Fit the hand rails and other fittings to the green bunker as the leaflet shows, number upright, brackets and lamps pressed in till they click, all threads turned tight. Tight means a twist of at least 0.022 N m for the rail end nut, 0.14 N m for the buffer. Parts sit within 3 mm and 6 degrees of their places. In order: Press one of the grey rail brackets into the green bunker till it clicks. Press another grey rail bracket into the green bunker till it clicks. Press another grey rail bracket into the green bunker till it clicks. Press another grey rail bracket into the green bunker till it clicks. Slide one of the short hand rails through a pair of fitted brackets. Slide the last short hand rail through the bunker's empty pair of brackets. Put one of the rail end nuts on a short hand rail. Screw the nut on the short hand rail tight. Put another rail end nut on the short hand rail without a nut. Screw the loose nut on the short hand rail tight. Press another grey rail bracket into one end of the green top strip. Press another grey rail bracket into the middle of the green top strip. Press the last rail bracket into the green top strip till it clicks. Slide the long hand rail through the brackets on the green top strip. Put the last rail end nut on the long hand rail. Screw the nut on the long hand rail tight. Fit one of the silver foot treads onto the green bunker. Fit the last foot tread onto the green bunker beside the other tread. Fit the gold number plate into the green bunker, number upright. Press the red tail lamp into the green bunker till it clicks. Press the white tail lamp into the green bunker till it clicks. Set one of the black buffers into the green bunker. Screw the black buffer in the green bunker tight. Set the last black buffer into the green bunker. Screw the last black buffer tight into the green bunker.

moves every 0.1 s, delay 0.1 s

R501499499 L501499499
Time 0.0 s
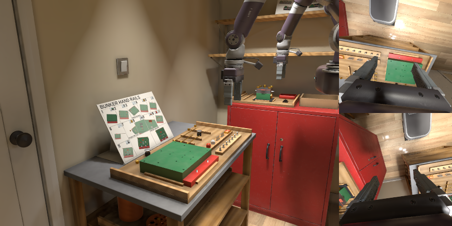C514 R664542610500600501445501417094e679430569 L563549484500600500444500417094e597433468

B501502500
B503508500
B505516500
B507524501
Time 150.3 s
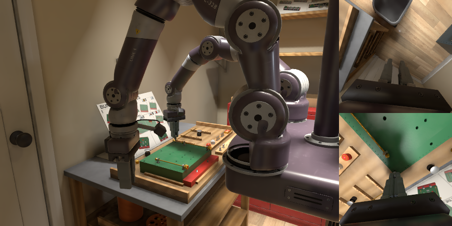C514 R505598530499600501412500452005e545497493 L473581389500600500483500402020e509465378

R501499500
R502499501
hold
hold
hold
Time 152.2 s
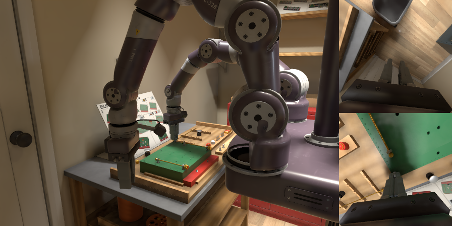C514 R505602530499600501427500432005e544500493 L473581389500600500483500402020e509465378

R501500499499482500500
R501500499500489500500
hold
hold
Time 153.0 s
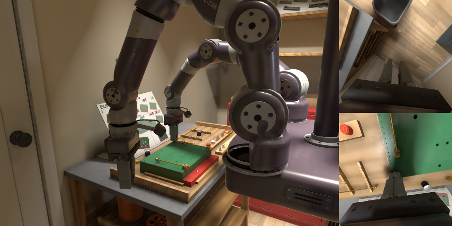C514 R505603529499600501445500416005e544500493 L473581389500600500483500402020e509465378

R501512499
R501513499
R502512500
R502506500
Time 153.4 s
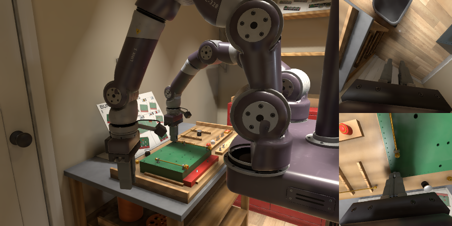C514 R504603529499600501445501416005e543501494 L473581389500600500483500402020e509465378

R502501500
R502499499
R501498499
R501497499
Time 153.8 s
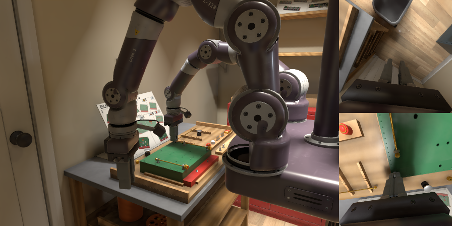C514 R504603529499600501445500416005e544500494 L473581389500600500483500402020e509465378

hold
hold
R501497500500500500515
hold
hold
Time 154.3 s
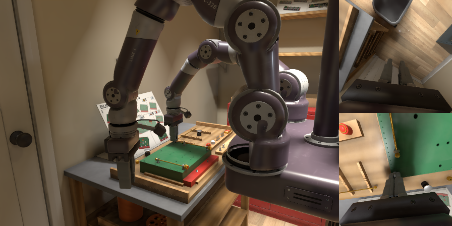C514 R504603529499600501445500416019e544500493 L473581389500600500483500402020e509465378

R501500499
R501496499
R501488499
R512485499500509500500
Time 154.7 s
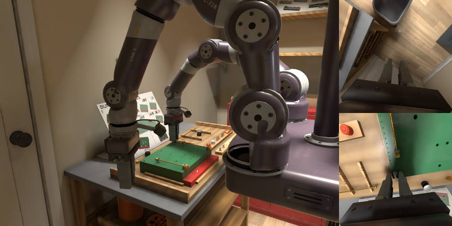C514 R505602529499600501445500416020e544500493 L473581389500600500483500402020e509465378

R531489499500525500500
R546495499500535500500
R553501500500539500500
R555505500499540500500
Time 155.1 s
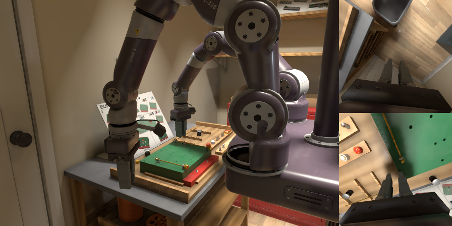C514 R516598530499600501422500437020e551492493 L473581389500600500483500402020e509465378

R555507500499540500500
R555507499500539499500
R556507499500539499500
R555507499500539500500
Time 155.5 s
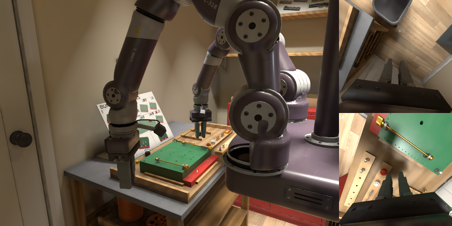C514 R536600530499600501401499484020e562487496 L473581389500600500483500402020e509465378

R554508499500539500500
R546508499500533499500
R532507500500522499500
R517506500500512499500
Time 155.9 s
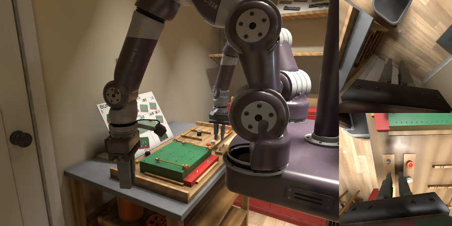C514 R559604531499600501409498540020e574486500 L473581389500600500483500402020e509465378

R507505499500505499500
hold
R501500499
hold
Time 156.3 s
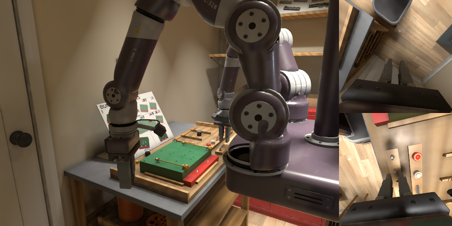C514 R566607531500600501416499555020e577487502 L473581390500600500483500402020e509465378

hold
hold
R500504500
R500509500
R500511499
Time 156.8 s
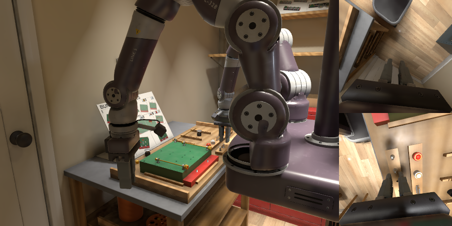C514 R566607531500600501416499554020e576488502 L473581389500600500483500402020e509465378

R501511499
R501507499
R500503499501500500480
R500500499
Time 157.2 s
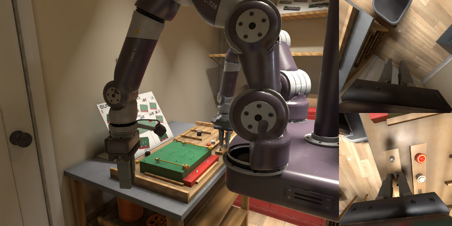C514 R566612531500600501416500554020e576491504 L473581390500600500483500402020e509465378

hold
hold
hold
R501496500
R501491499
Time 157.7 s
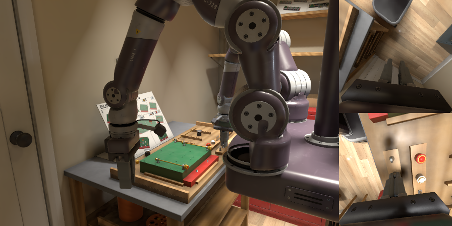C514 R566612531500600501416499554005e575492504 L473581389500600500483500402020e509465378

R501484499
R498479498500499500500
R486477494499494500500
R471479490499488500500
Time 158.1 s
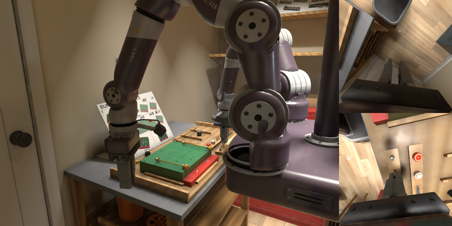C514 R566607531500600502416499554005e576487501 L473581389500600499483500402020e509465378

R457482486500483500500
R449485484500480500500
R447487482499478501500
R447487482499478501500
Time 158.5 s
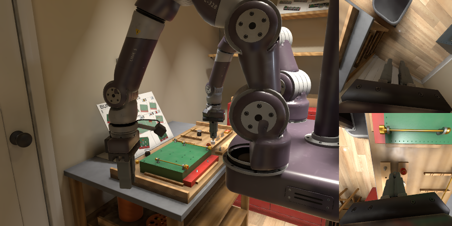C514 R549599526501600502406500533005e567482494 L473581389500600499483499402020e509465378

R447488482499478501500
R446490482500478501500
R446493482500479501500
R445497483499479501500
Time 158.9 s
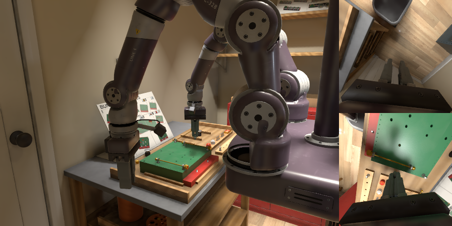C514 R529594518500600501400500505005e556482486 L473581389500600499483500402020e509465378

R446504483499478501500
R447509483500478501500
R452510484500480501500
R460510486500483501500
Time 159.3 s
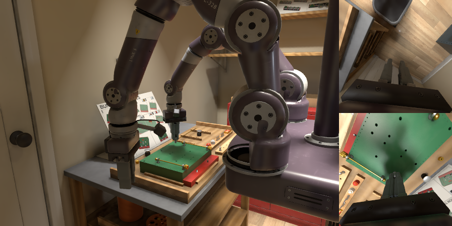C514 R503595509500600501405500469005e543489481 L473581389500600499483500402020e509465378

R472508490500488501500
R483505494500493501500
R492502498
R499501499500499501500
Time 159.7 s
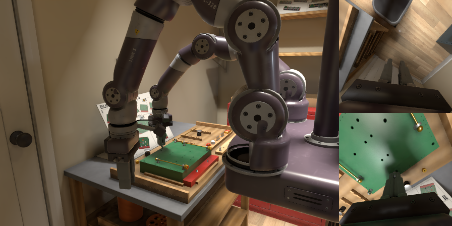C514 R489598505500600501412500452005e536496479 L473581389500600500483500402020e509465378

R501500500
hold
hold
R501501500
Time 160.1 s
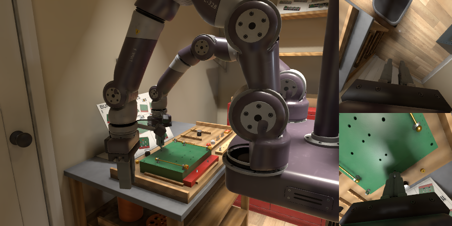C514 R489599504499600501413500451005e536496479 L473581389500600500483500402020e509465378

R500504500
R500505500500497500500
R501504500500493500500
R501503500500488500500
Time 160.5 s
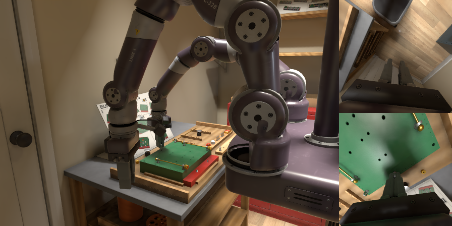C514 R488600505499600501413500450005e535498479 L473581389500600500483500402020e509465378

R500503499500483500500
R500502499500481500500
R500501499500481500500
R500500499500482500500
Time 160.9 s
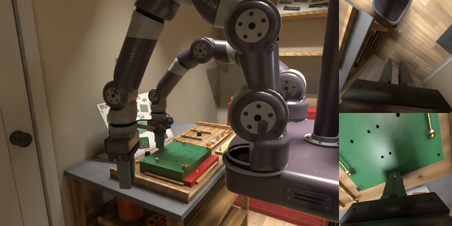C514 R488602504499600501427500431005e535499479 L473581389500600500483500402020e509465378

R500500499500483500500
R500499499500489500500
hold
R501499500
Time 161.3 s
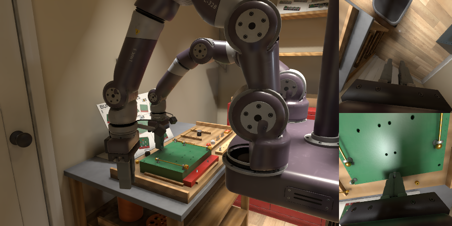C514 R488602504500600501445500416005e534499479 L473581389500600500483500402020e509465378

R501499500500500501500
hold
hold
R501502500
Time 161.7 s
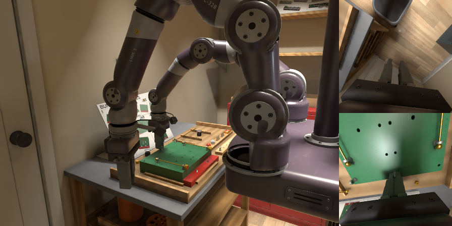C514 R488602504499600501446500416005e534499479 L473581389500600500483500402020e509465378

R501505500
R501508500
R501511500
R501512500
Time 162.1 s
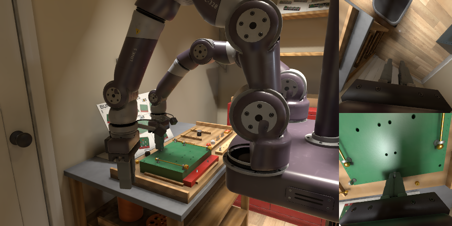C514 R488603504499600501446500416005e534500479 L473581389500600500483500402020e509465378

hold
R501506500
R501501500
R501498500
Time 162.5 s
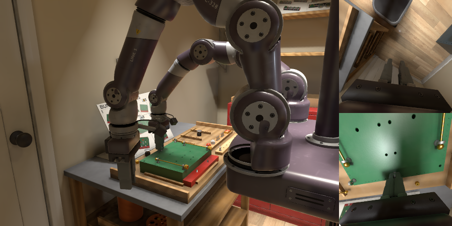C514 R488603504499600501446500416005e534501479 L473581389500600500483500402020e509465378

R501497500
hold
hold
hold
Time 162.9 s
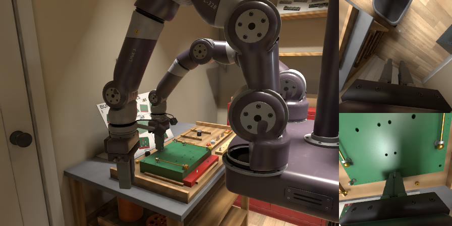C514 R488603504499600501446500416005e534500479 L473581389500600500483500402020e509465378

R500497500500500500515
hold
hold
hold
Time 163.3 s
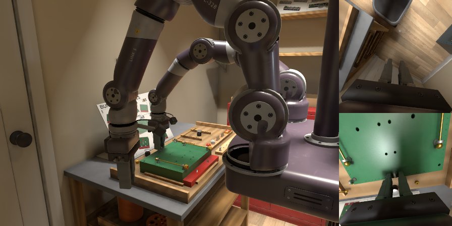C514 R488603504499600501446500416020e534499479 L473581389500600500483500402020e509465378

R502498500
R502492500
R504487500500502500500
R520487504500514500500
R539490508500526500500
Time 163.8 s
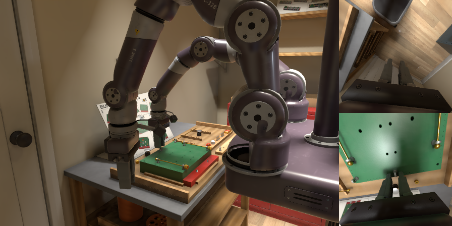C514 R488600504499600501445500417020e535497479 L473581389500600500483500402020e509465378

R551494510500532500500
R556497511500534500500
R557499512500534500500
R556500512499533499500
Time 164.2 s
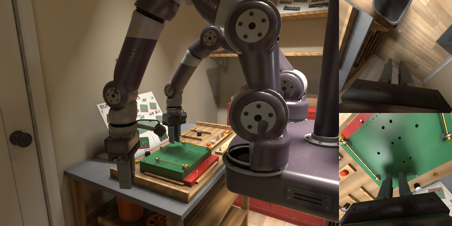C514 R508597509498600501414499448020e546488482 L473581389500600500483500402020e509465378

R556502512499533499500
R556505512500534499500
R556508511500534499500
R556510511500534499500
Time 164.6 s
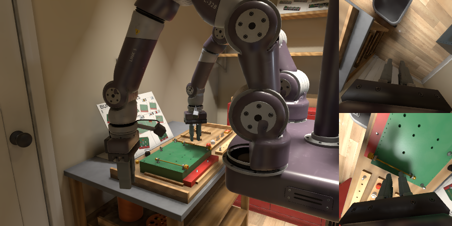C514 R531598515499600500400499496020e558483487 L473581389500600500483500402020e509465378

R555511511500533499500
R551512511500531499500
R538511508501523499500
R523509504501514499500
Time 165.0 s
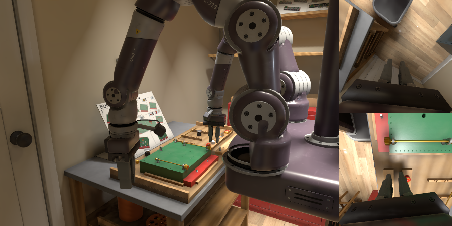C514 R554603521499600500410499543020e569483495 L473581389500600500483500402020e509465378

R511506501
R504504500500502500500
hold
hold
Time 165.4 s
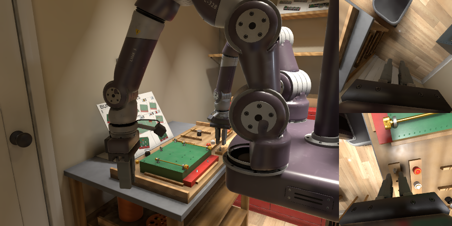C514 R560607522499600501416499554020e572485497 L473581389500600500483500402020e509465378

hold
hold
R501504499
R501509499
R501511500
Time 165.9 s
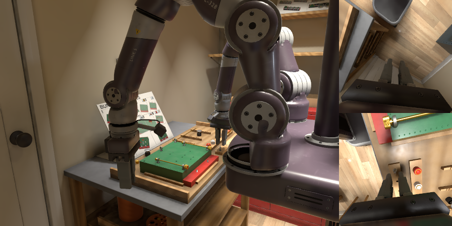C514 R560607522499600501416499555020e572486498 L473581389500600500483500402020e509465378

R500510500
R501507499
R501503499
hold
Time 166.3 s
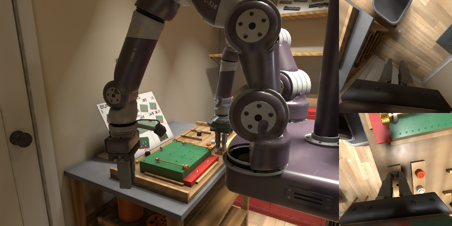C514 R560612523499600500416499554020e571490500 L473581389500600500483500402020e509465378

hold
R500499499500500500480
hold
hold
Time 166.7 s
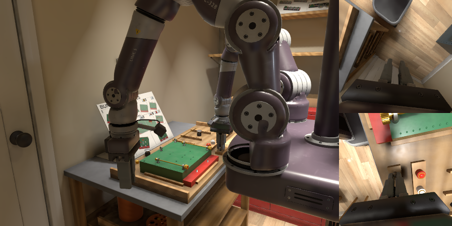C514 R560612522499600500416499555008e571490500 L473581389500600500483500402020e509465378

hold
hold
R501496500
R501492500
R500487499
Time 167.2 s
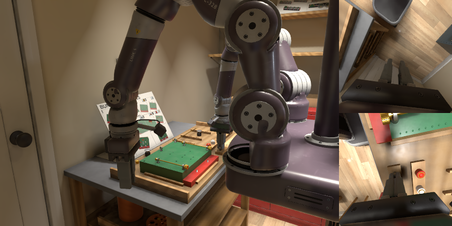C514 R560612523499600501416499554005e571490500 L473581389500600500483500402020e509465378

R498481497501499500500
R489478494500496500500
R480477490500492500500
R469479485500488500500
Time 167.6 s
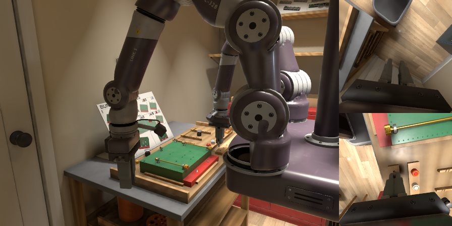C514 R557603521499600501414499551005e571484496 L473581389500600499483500402020e509465378

R460480481500486500500
R455483479499484500500
R454487478499483500500
R453492478499484501500
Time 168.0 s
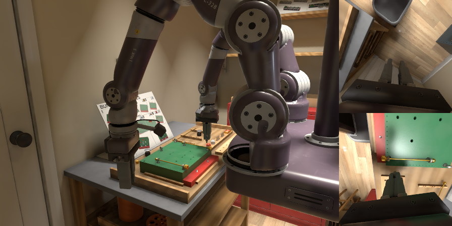C514 R539596512500600501405500531005e563478486 L473581389500600499483500402020e509465378

R452495477499484501500
R452497477499483501500
R452498477500483501500
R451499478500483501500
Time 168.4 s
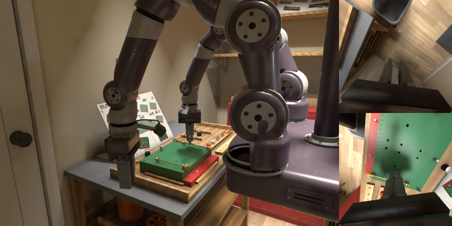C514 R519594502500600501400500507005e553480479 L473581389500600499483500402020e509465378

R451499478499483501500
R451499477499483501500
R452499477500484501500
R452499477500484501500
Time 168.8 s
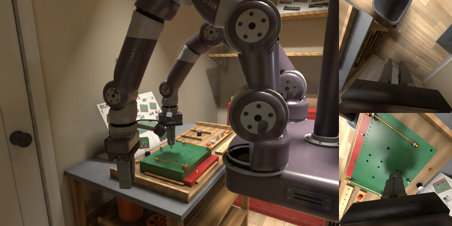C514 R498593492500600501402500482005e542484472 L473581389500600500483500402020e509465378

R452500478500483501500
R456507480499484501500
R462513483499486501500
R474513488500490501500
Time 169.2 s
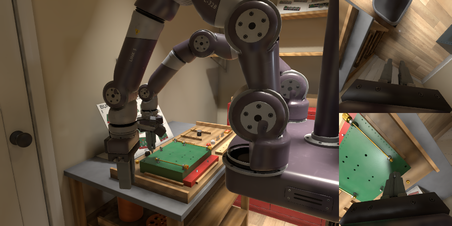C514 R478595482500600500409500459005e532493466 L473581389500600500483500402020e509465378

R485509493500493501500
R493504497
hold
R501500500
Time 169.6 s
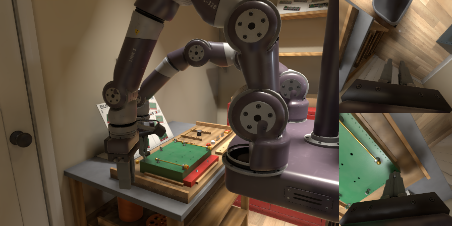C514 R472598479500600501413500452005e527501464 L473581389500600500483500402020e509465378

hold
hold
hold
R502502500
R502504500500499500500
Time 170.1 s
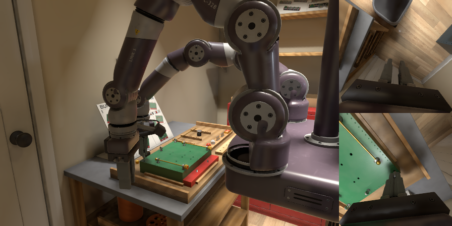C514 R472599479499600500412500452005e527501464 L473581389500600500483500402020e509465378

R501505500500497500500
R500504500500493501500
R500503500500488501500
R501503499500484500500
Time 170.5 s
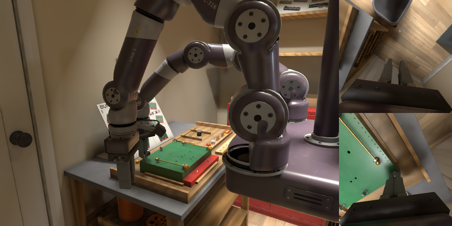C514 R472601479499600500415500447005e526502464 L473581389500600500483500402020e509465378

R501503499500481500500
R501504499500480500500
R500502499500481500500
R500499499500483500500
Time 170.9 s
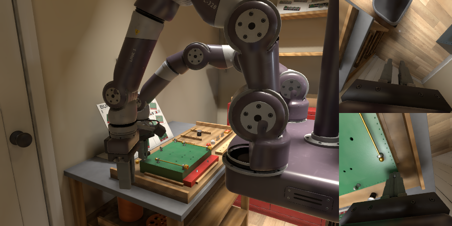C514 R472602479499600500435500424005e526503464 L473581389500600500483500402020e509465378

R501499499500489500500
hold
hold
hold
R501501500
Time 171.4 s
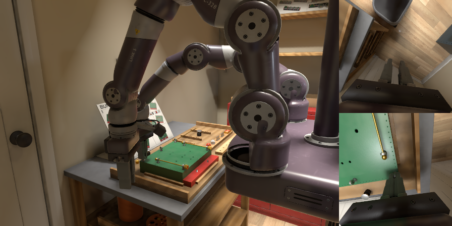C514 R471602479499600501446500416005e526504464 L473581389500600500483500402020e509465378

R501504500
R501508500
R501512500
R501513500
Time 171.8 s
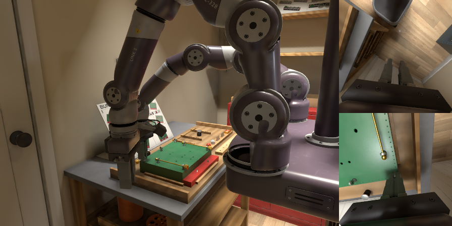C514 R471603479499600501445500416005e526505464 L473581389500600500483500402020e509465378

R501512500
R501507500
R501501500
R501499500
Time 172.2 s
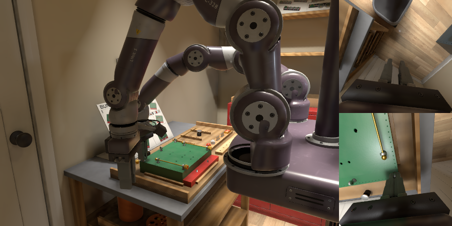C514 R471603479499600500445500416005e525505465 L473581389500600500483500402020e509465378

R501498500
hold
hold
hold
R501497500500500500515
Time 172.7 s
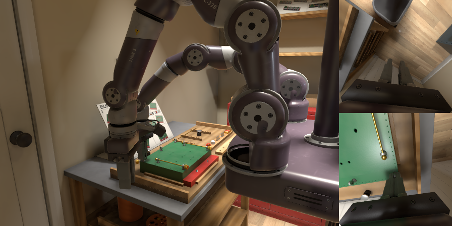C514 R471603479499600500445500416005e526504464 L473581389500600500483500402020e509465378

hold
hold
hold
hold
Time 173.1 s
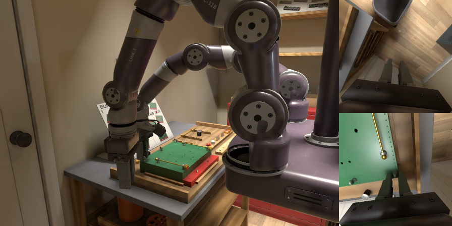C514 R471602479499600500445500416020e526504464 L473581389500600500483500402020e509465378

R501493500
R503487502500498500500
R514485514500488500500
R526488528500477500503
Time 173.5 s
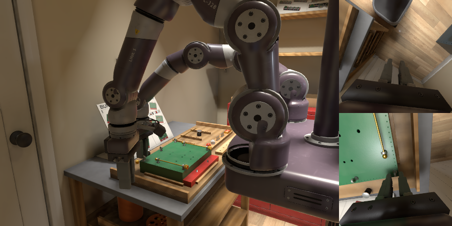C514 R472600479499600500446500416020e526502464 L473581389500600500483500402020e509465378

R533492537500471500500
R536495541500470500500
R537496542500470500500
R538497542500470500500
